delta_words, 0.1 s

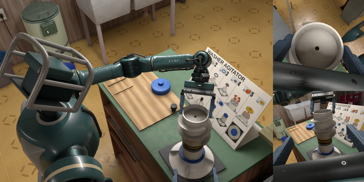R 117 865 480, 8 6 99, 99 -11 -7, 110. L 157 892 747, -19 66 -73, -97 1 26, 99. Base. Camera 1202, -6 71 70, 100 8 0

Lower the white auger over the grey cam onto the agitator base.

R right 0 L right 1 down 5 away 1 tipleft 1 close 6 B500500500
